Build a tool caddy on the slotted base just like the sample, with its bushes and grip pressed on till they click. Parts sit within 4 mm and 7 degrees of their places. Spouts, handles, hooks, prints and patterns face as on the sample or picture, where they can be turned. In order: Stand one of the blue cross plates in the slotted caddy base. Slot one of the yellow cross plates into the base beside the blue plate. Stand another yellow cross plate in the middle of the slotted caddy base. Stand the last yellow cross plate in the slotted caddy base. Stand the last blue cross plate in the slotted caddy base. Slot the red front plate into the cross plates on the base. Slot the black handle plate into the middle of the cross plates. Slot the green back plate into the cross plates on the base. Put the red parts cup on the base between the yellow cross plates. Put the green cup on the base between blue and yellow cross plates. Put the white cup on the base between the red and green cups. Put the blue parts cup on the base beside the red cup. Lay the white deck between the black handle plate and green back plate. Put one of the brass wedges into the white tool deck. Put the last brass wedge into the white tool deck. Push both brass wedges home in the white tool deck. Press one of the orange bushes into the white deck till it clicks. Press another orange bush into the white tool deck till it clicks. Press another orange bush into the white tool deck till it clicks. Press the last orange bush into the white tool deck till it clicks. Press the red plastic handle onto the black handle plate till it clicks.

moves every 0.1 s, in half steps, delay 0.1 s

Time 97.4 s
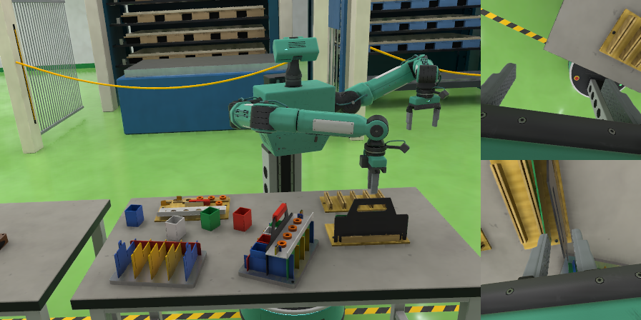C520 R606654578500600499497499400029e518594610 L682629674500600500403500477110e709579763

R499540506
R500534504
R498524502
R498512502
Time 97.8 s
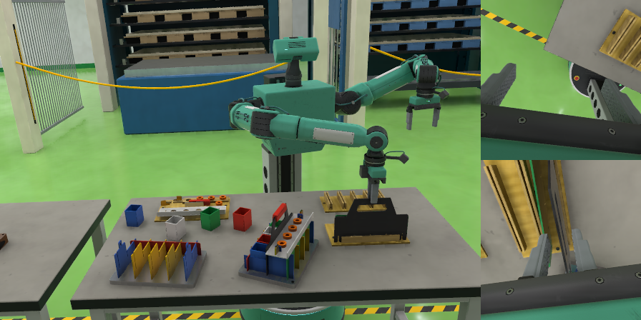C520 R607663578500600499498499400029e518598610 L682629674500600500403500477110e709579763

R498502502500500498500
R498498502
R496498502500500500472
hold
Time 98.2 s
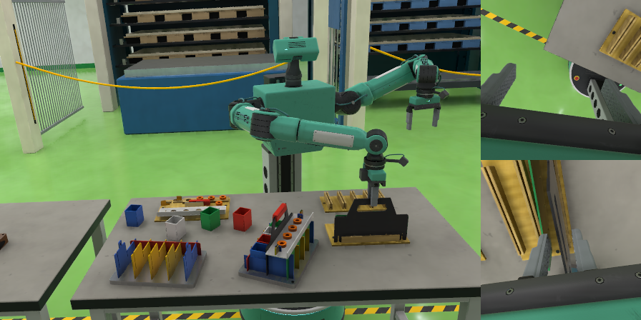C520 R606664578501600499498499400029e518599610 L682629674500600500403500477110e709579763

hold
hold
hold
hold
hold
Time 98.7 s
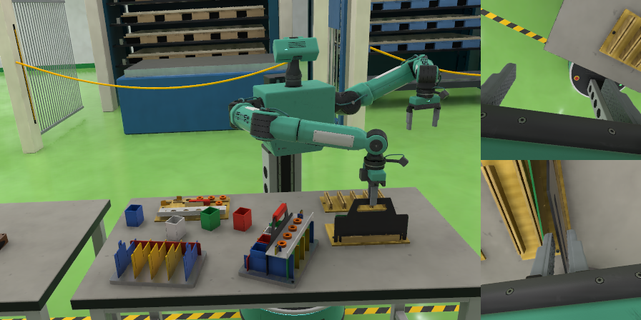C520 R607664578501600499498499400003e518599610 L682629674500600500403500477110e709579763

hold
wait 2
R498474502
R496448502
R490418501
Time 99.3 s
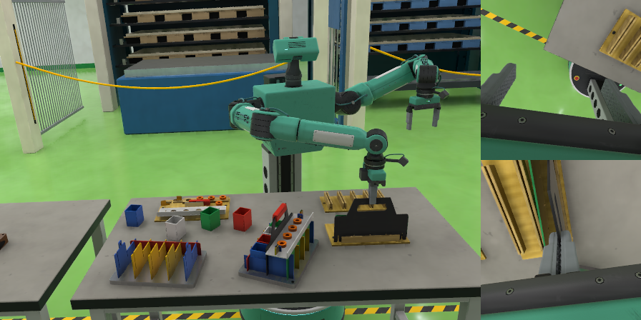C520 R607659578501600500498500400003e518596610 L682629673500600500403500477110e709579763

R482400502
R474392501
R464394498e477446512
R450400497e467448511
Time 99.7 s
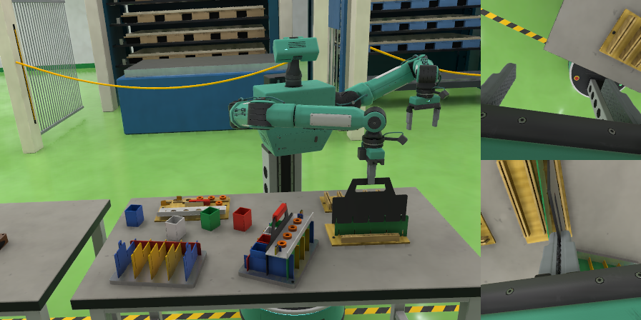C520 R602639578501600499498499400003e513585612 L682629674500600500403500477110e709580763

R440406496498502500500
R428414492
R418422491500502500500
R408434492
